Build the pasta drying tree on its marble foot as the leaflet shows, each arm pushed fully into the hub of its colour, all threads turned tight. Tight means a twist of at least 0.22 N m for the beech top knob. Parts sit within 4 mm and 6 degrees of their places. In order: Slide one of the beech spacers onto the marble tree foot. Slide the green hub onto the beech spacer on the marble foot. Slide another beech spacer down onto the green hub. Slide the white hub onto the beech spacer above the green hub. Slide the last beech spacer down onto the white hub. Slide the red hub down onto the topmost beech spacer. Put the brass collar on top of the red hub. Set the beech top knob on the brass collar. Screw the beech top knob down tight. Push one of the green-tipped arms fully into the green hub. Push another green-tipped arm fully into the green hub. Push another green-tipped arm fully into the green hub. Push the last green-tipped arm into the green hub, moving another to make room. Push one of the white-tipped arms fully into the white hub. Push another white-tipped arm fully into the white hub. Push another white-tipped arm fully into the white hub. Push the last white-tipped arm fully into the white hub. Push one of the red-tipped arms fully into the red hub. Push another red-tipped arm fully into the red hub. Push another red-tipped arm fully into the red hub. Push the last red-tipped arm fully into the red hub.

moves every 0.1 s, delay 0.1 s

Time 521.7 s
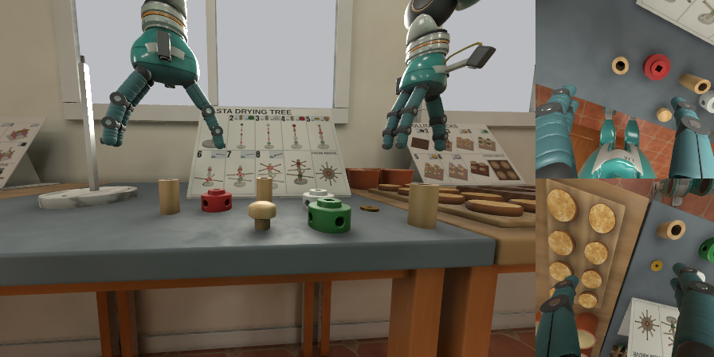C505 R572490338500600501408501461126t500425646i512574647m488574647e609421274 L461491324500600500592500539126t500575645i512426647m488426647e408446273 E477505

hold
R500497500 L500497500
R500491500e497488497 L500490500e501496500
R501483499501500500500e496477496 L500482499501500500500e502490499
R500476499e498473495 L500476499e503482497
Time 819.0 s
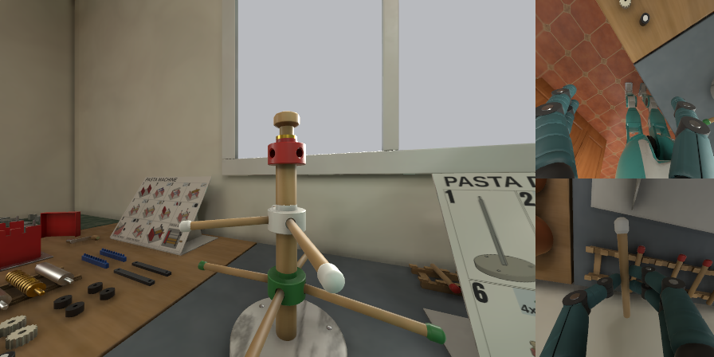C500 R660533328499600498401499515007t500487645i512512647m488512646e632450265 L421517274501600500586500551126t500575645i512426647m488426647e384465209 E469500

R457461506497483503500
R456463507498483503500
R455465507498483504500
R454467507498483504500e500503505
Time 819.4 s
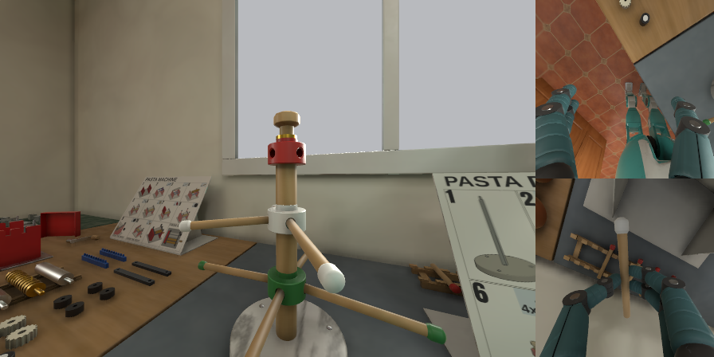C500 R643517330497600494400497491007t500487645i512512647m488512646e632446261 L421517274501600500586500551126t500575645i512426647m488426647e384465209 E469500

R453468507499482503500
R451469506500482503500
R450472505500483503500
R448474504500482504500
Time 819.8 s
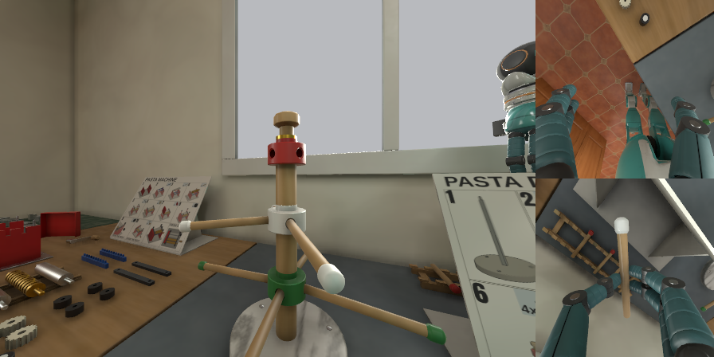C500 R620500333495599491408492461007t500487645i512512647m488512646e631447264 L421517274501600500586500551126t500575645i512426647m488426647e384465209 E469500

R447476503501481503500
R447478502503481503500
R446481501504481503500
R444485498504480502500
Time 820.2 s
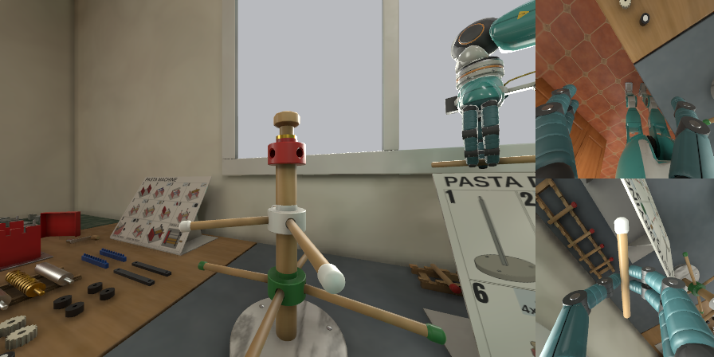C500 R597489335493599492423490437007t500487645i512512647m488512646e629450273 L421517273501600500586500551126t500575645i512426647m488426647e384465209 E469500

R443489496505480502500
R443494495507479501500
R443500492508478500500
R444507489509478499500
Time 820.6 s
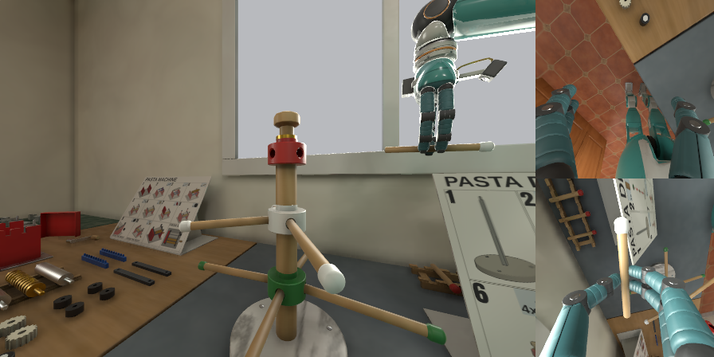C500 R571484333493600499447495415007t500487645i512512647m488512646e624453285 L421517273501600500586500551126t500575645i512426647m488426647e384465209 E469500

R447515487510478499500
R451525484511478498500e485505520
R457533483511479497500e486505517
R466542484511481496500
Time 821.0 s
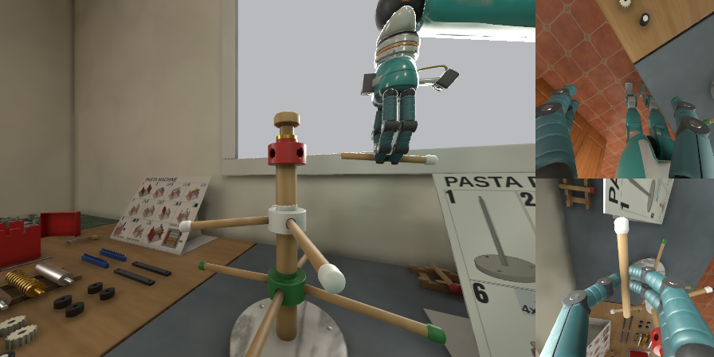C500 R548491328495599512478511403007t500487645i512512647m488512646e616457296 L421517273501600500586500551126t500575645i512426647m488426647e384465209 E469500

R476548486509483496500
R486538491506487498500
R495528495502493499500
R499517498501497499500
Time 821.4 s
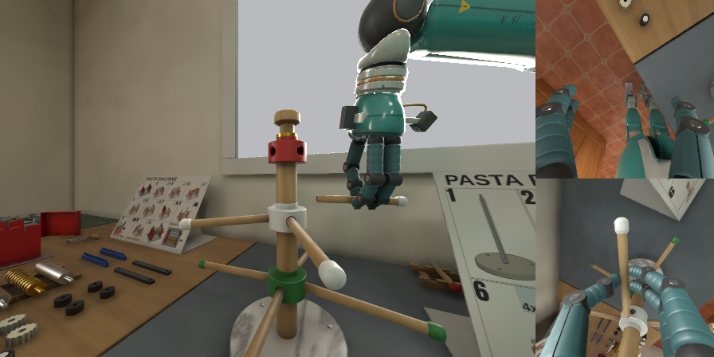C500 R536508323497597525504525403007t500487645i512512647m488512646e612461301 L421516273501600500586500551126t500575645i512426647m488426647e384464209 E469500

R499508500501498500500
hold
hold
R501500500
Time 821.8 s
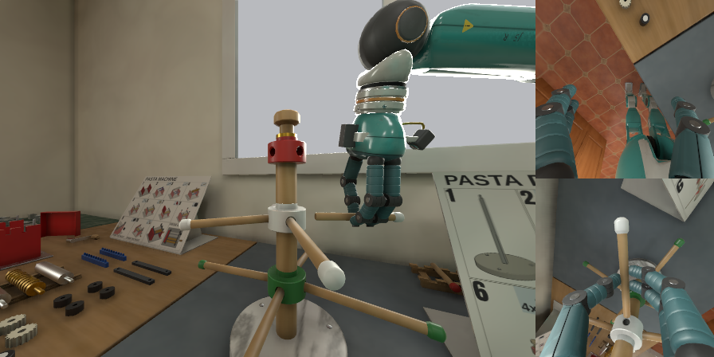C500 R536513323496597526508526404007t500487645i512512647m488512646e612462302 L421516273501600500586499551126t500575645i512426647m488426647e384465209 E469500

hold
hold
hold
hold
R495499500500501499500
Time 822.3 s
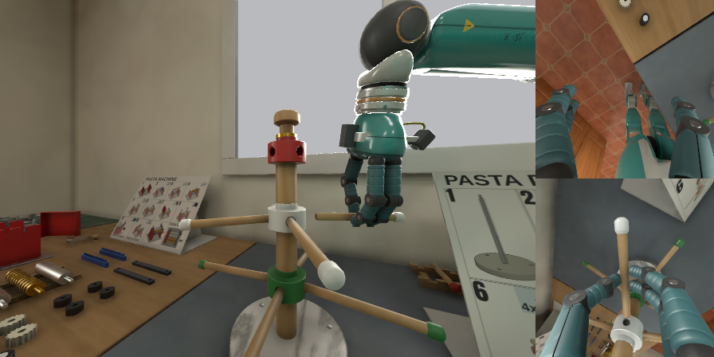C500 R536513323496597526508526404007t500487645i512512647m488512646e612462302 L421516273501600500586499551126t500575645i512426647m488426647e384465209 E469500

R490499500500501498500
R489500500
R492500499
R495500499
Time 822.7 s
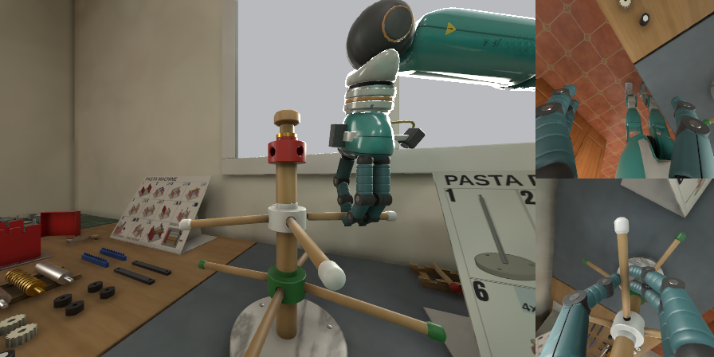C500 R532513323498597526507526404007t500487645i512512647m488512646e608464305 L421516273501600500586500551126t500575645i512426647m488426647e384465209 E469500

R497500499
R498500500
hold
hold
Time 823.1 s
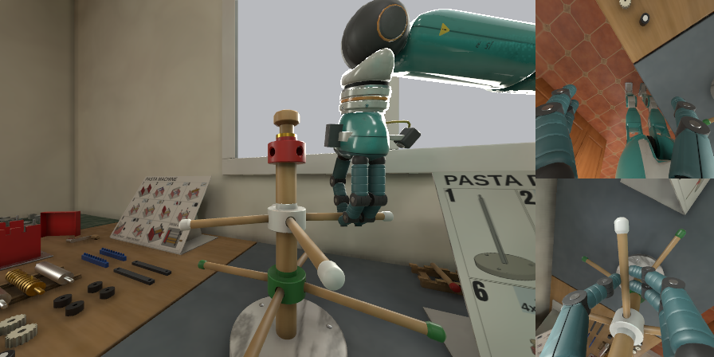C500 R531513322498597526507526404007t500487645i512512647m488512646e606464307 L421516273501600500586500551126t500575645i512426647m488426647e384465209 E469500

hold
R495500500500500501500
R490501500499499502500
R490501500499498502500
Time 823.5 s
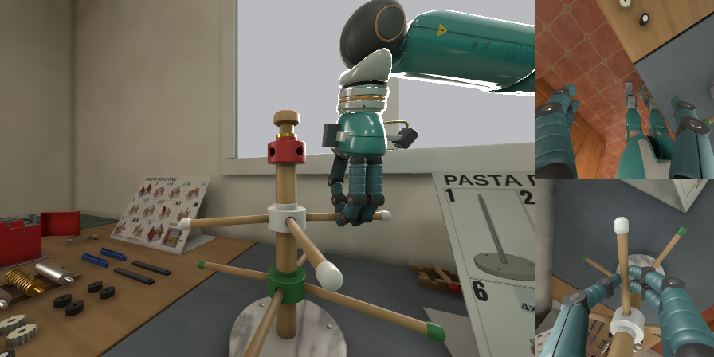C500 R529513323497597526507526404007t500487645i512512647m488512646e606465307 L421516273501600500586500551126t500575645i512426647m488426647e384465209 E469500

R493501500
hold
R499500500
hold
hold
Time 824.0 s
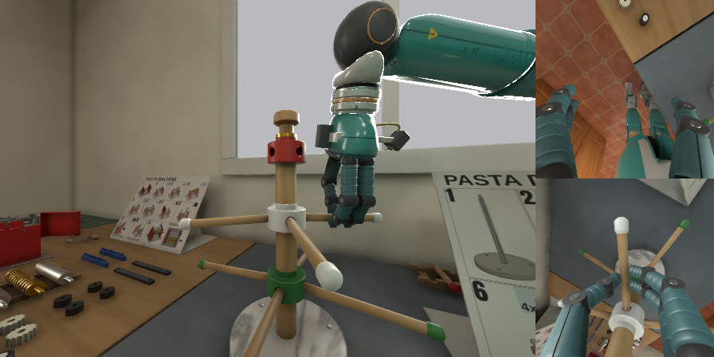C500 R527514323495597525508525404007t500487645i512512647m488512646e604466309 L421516273501600500586500551126t500575645i512426647m488426647e384465209 E469500

Rt500503499i500497499m500497499
Rt500499500i500499500m500499500
Rt500498500i500502500m500502500
Rt500498500i500503500m500503500
Rt500497500i500504500m500504500
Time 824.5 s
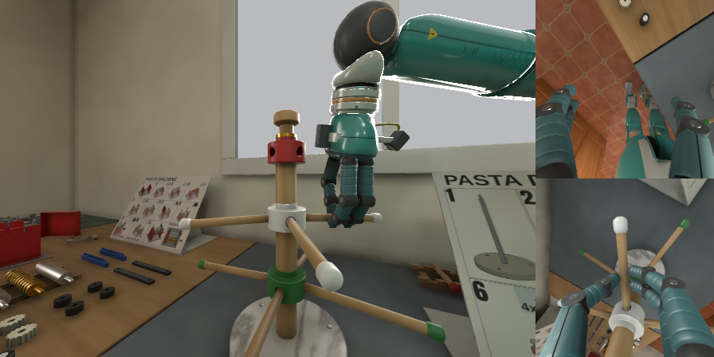C500 R527514323495597525508525404011t500485645i512513647m488513647e604466309 L421516273501600500586499551126t500575645i512426647m488426647e384465209 E469500

Rt500494500i500506500m500506500
hold
hold
hold
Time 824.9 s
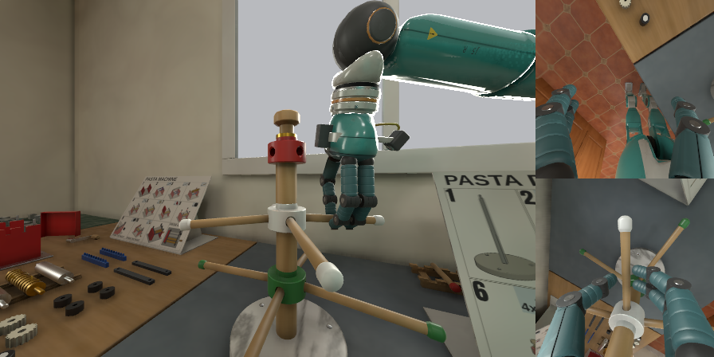C500 R527514323495597525508525404022t500480645i512519647m488519647e604466309 L421516273501600500586499551126t500575645i512426647m488426647e384465209 E469500

hold
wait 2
R501495498
R502489497
R502483496
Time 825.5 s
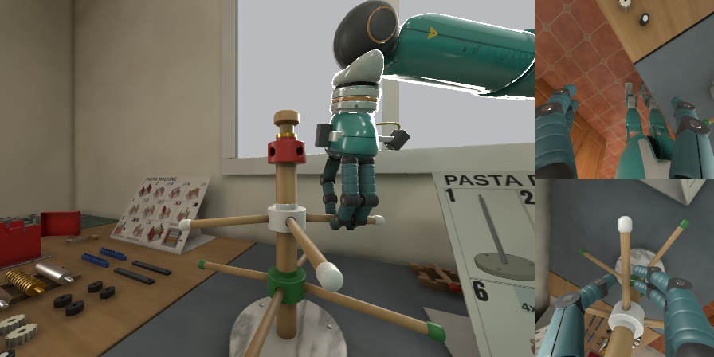C500 R527513322495597525508525404023t500479645i512520647m488520647e604465309 L421516273501600500586499551126t500575645i512426647m488426647e384465209 E469500

R505480497500502500500
R514478507497510501500
R524479519494519501500
R534488529495524501500
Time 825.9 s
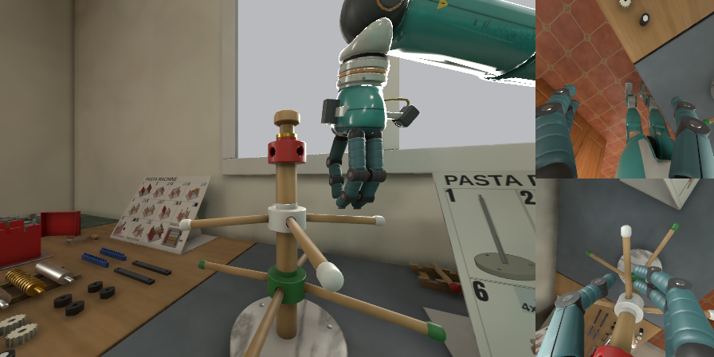C500 R530504322496597524502524403023t500479645i512520647m488520647e606462307 L421516273501600500586499551126t500575645i512426647m488426647e384465209 E469500

R539500534496527501500
R542509534497528501500
R542513533498529502500
R543516530498530502500
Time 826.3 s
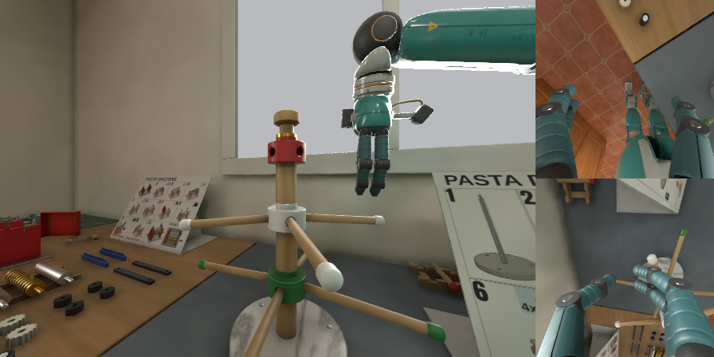C500 R547503336502599517463516408023t500479645i512520647m488520647e614460300 L421516273501600500586499551126t500575645i512426647m488426647e384465209 E469500

R545519527498531502500
R545521523498531503500
R546523521499532503500
R546525518499534503500
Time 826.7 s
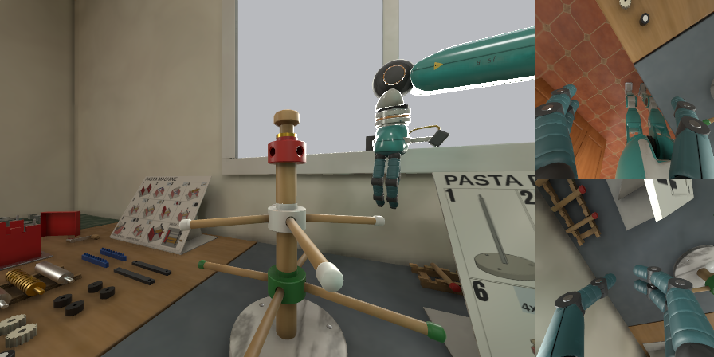C500 R567511348504599511425511435023t500479645i512520647m488520647e620459292 L421516273501600500586499551126t500575645i512426647m488426647e384465209 E469500

R546527514498535503500
R545530511498535504500
R543533508498535504500
R542536506497537503500
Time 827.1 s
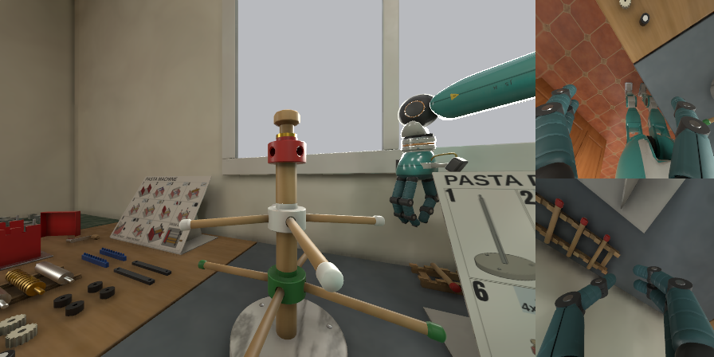C500 R587523354503600506402504482023t500479645i512520647m488520647e624458287 L421516273501600500586499551126t500575645i512426647m488426647e384465209 E469500

R537537504497536503500
R525532503498528502500
R514524502499518501500
R506514501499510500500
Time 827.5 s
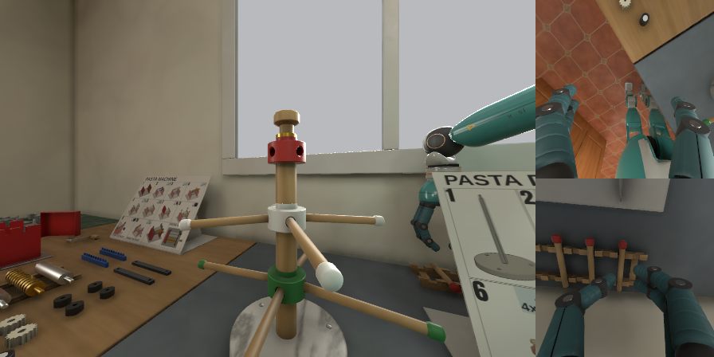C500 R603538356500600501405500533023t500479645i512520647m488520647e624460287 L421516273501600500586499551126t500575645i512426647m488426647e384465209 E469500

R502506500500505500500
R500502500
hold
hold
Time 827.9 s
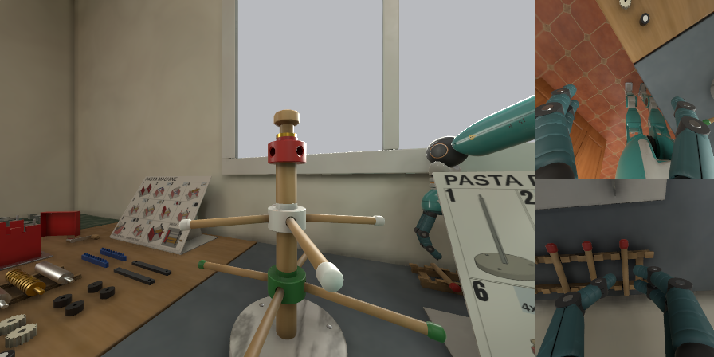C500 R604542356499600500409499542023t500479645i512520647m488520647e624461288 L421516273501600500586499551126t500575645i512426647m488426647e384465209 E469500

hold
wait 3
R502510504t500505500i500495500m500495500
R503519507
R503522508499500499500t500501500i500498500m500499500
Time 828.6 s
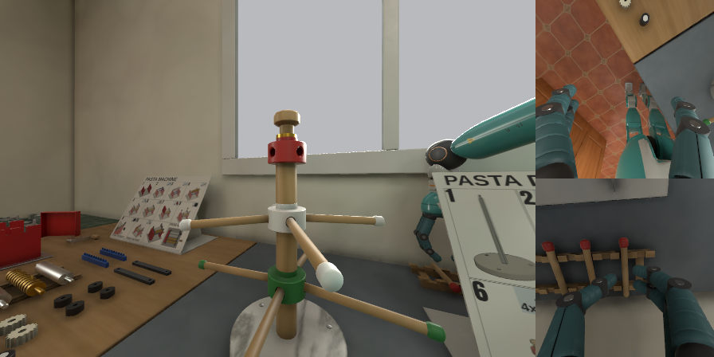C500 R605545358500600500409499542019t500481645i512518647m488518647e624462289 L421516274501600500586499551126t500575645i512426647m488426647e384465209 E469500

R503519507t500505499i500496499m500496499
R502517503500500500500t500502499i500498499m500498499
R501513501t500505499i500496499m500496499e498501504
R500510500t500499500i500500501m500500501e498500502
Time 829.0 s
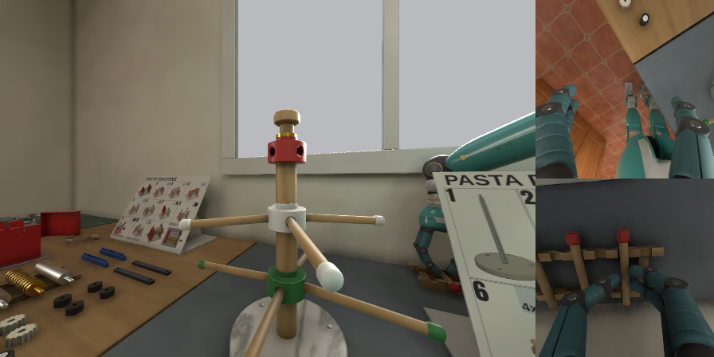C500 R606554360500600499409500542012t500485645i512514646m488514646e623468293 L421516273501600500586499551126t500575645i512426647m488426647e384465209 E469500

R499506500t500499501i500501501
Rt500498501
R500501500
hold
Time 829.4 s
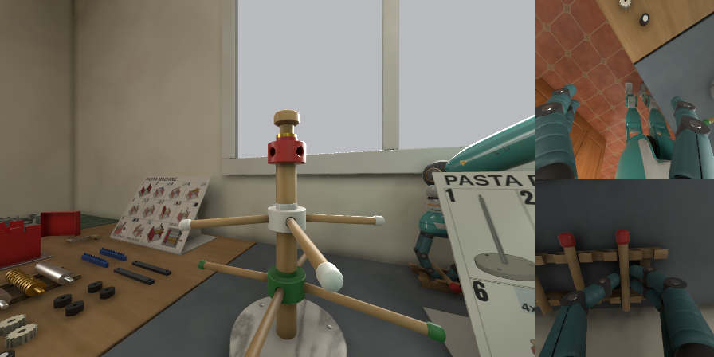C500 R606556360500600500409500542013t500485645i512514647m488515647e622468294 L421516273501600500586499551126t500575645i512426647m488426647e384465209 E469500

hold
Rt500505500i500494500m500494500
hold
Rt500505500i500494500m500494500
Rt500503498i500497498m500497498
R500501500t500506497i500495497m500495497
Rt500509496i500493497m500494497
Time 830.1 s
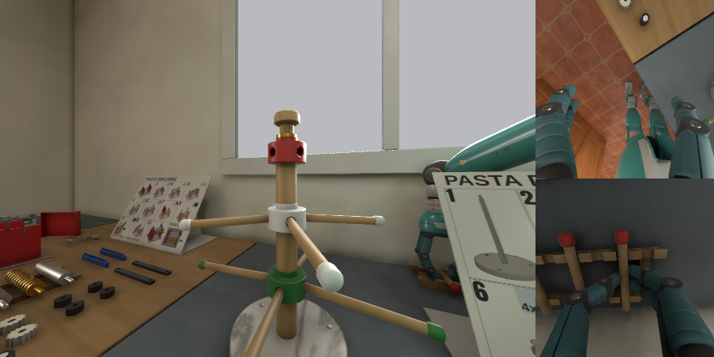C500 R606556360500600500409500542008t500486646i512512648m488512648e622468294 L421516273501600500586499551126t500575645i512426647m488426647e384465209 E469500

Ri500494497
Rt500508497
hold
hold
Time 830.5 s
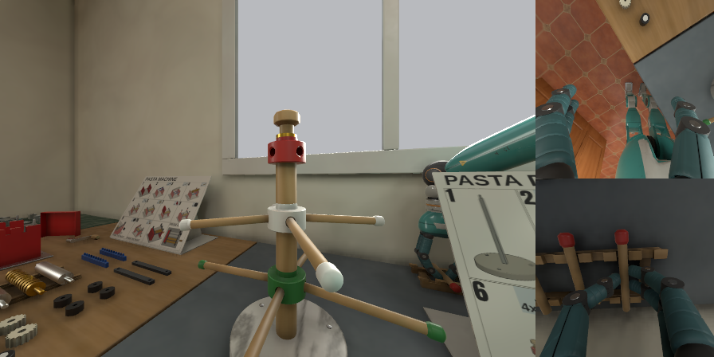C500 R606556360500600500409500542007t500487646i512511647m488512647e622468294 L421516273501600500586499551126t500575645i512426647m488426647e384465209 E469500

R500495500
R500488500
R499476498500498500500
R497466496501497501500
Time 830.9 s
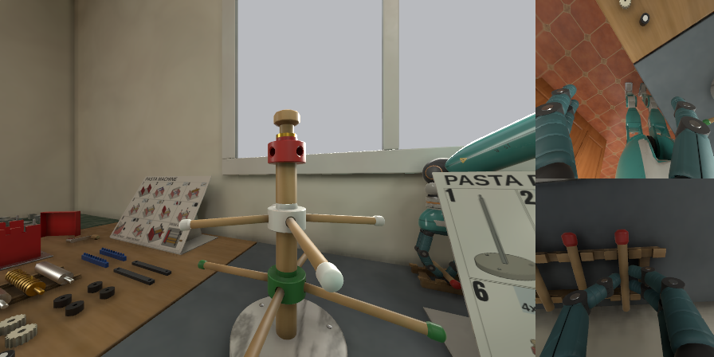C500 R606554360500600500409500542007t500487646i512512647m488512647e622467293 L421516273501600500586500551126t500575645i512426647m488426647e384465209 E469500

R493455495502495502500
R489447493503493503500
R486443493505491504500
R483444494506491505500
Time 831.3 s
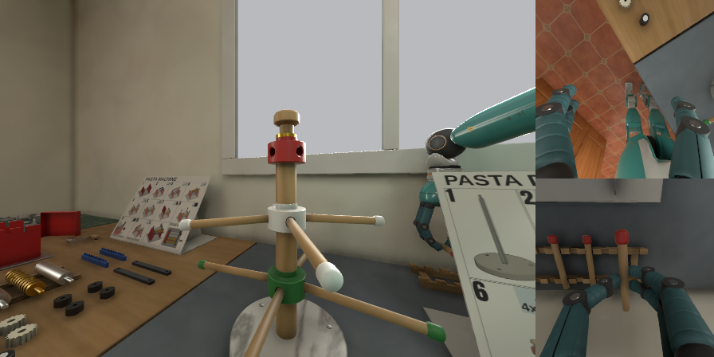C500 R603538358498600502407497536007t500487646i512512647m488512647e625459287 L421516273501600500586500551126t500575645i512426647m488426647e384465209 E469500

R480446495507491505500
R478447494508490505500
R475449492509490506500
R472450490509489506500
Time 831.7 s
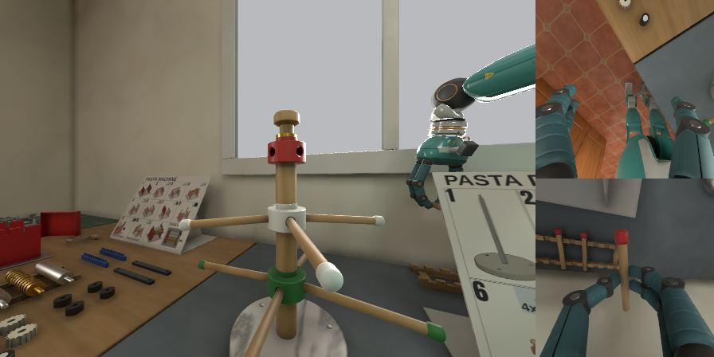C500 R594510355489599513403487520007t500487646i512512647m488512647e627451278 L421516273501600500586500551126t500575645i512426647m488426647e384465209 E469500

R470453488508488506500e504497490
R467456485507488506500
R464459481506488505500
R462465477505487504500
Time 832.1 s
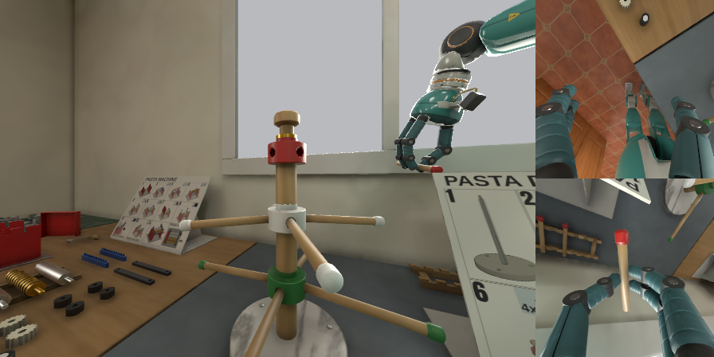C500 R582491351479595522403478502007t500487646i512511647m488512647e629449272 L421516273501600500586499551126t500575645i512426647m488426647e384465209 E469500

R459470472504486504500
R458476468501486504500
R459484465498486503500
R460491462496486502500
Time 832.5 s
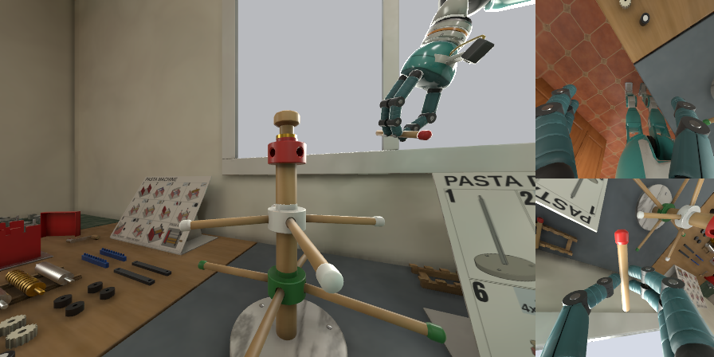C500 R564476339469592524406473481007t500487646i512511647m488512647e628449273 L421516274501600500586500551126t500575645i512426647m488426647e384465209 E469500

R460498459493486502500
R461504458491486502500
R463511458489486502500
R464517458487485502500
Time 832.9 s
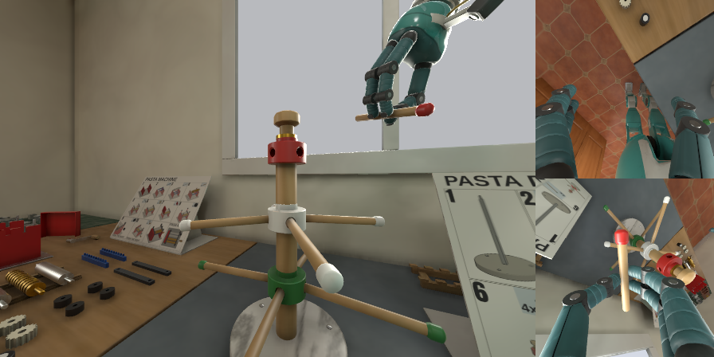C500 R544474319462592507413467462007t500487646i512511647m488512647e625451281 L421516273501600500586500551126t500575645i512426647m488426647e384465209 E469500

R465523462486485502500
R467527467486486503500e485510524
R474525481489489503500
R482519494493492503500
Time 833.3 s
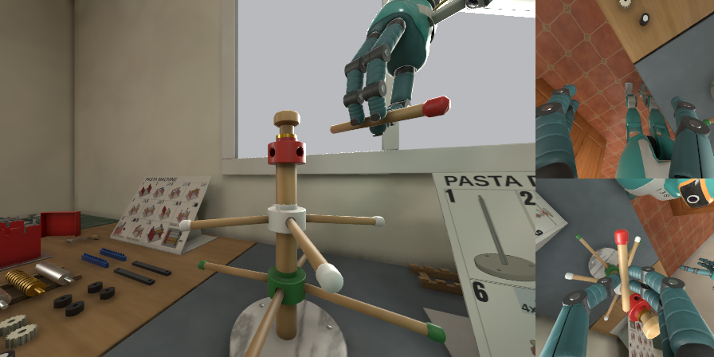C500 R530482304461591484423458452007t500487646i512511647m488512647e619455292 L421516273501600500586500551126t500575645i512426647m488426647e384465209 E469500

R490512500496496503500
R496505501
R499502500
R499501500500499500500
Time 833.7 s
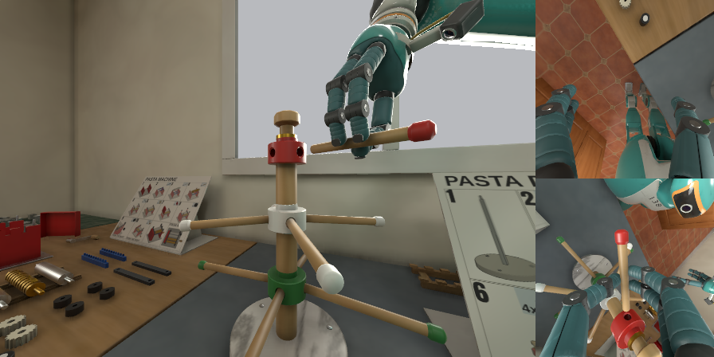C500 R523489300459587472430450449007t500487646i512511647m488512647e616458297 L421516273501600500586500551126t500575645i512426647m488426647e384465209 E469500

hold
hold
hold
Rt500508496i500495498
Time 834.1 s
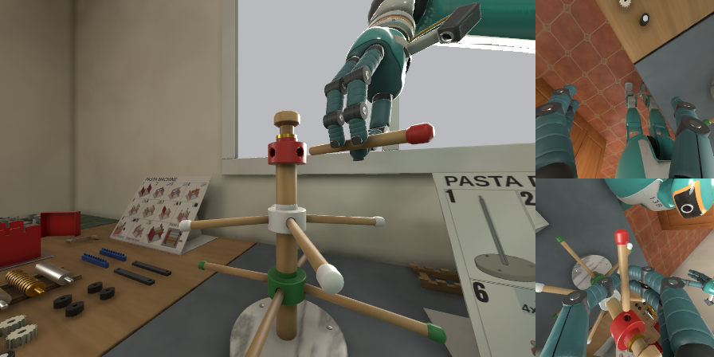C500 R523489300460587471430450449007t500487646i512511647m488512647e616459297 L421516273501600500586499551126t500575645i512426647m488426647e384465209 E469500

hold
hold
R497500504500501500500
R493499508
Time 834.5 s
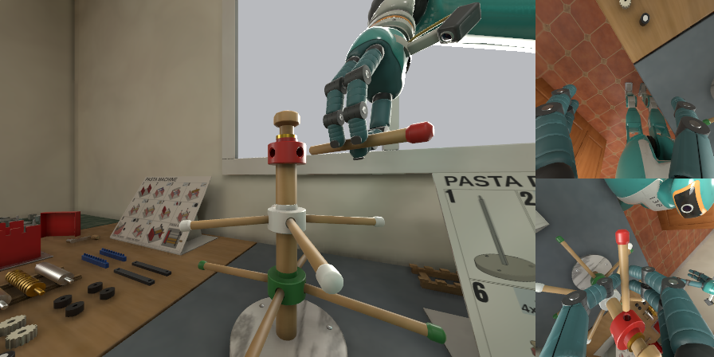C500 R523489301459587471430450449007t500487645i512512647m488512647e616459297 L421516273501600500586499551126t500575645i512426647m488426647e384465209 E469500

R493499509
R495500507
R497500505
R498500503
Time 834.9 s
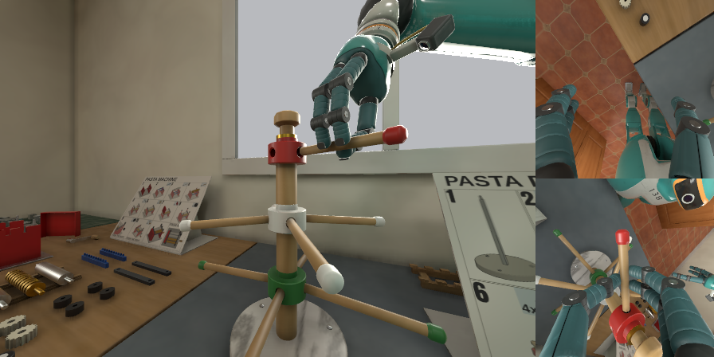C500 R520489304459587472430450449007t500487645i512512647m488512647e613460300 L421517273501600500586500551126t500575645i512426647m488426647e384465209 E469500

hold
hold
hold
R499500501
